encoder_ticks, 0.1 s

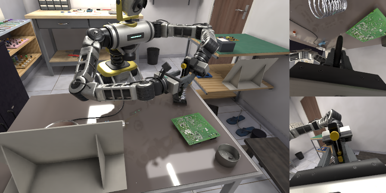R joints 55 38 -49 86 -38 57 -74, 500 -42 926, 0 100 0, 100 0 0, 44. L joints 95 28 -92 83 -54 53 134, 502 -38 882, 0 -74 -67, 100 0 0, 21. Torso joints 243. Base. Camera 869 -575 1242, -62 54 -57, 64 77 3
2671,2483,1492,3027,1614,2694,1210,44,3124,2362,998,2992,1437,2647,3578,21,243,0,0,2048

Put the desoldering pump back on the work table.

2672,2482,1492,3023,1615,2696,1210,4,3124,2362,999,2992,1437,2647,3578,0,243,0,0,2048
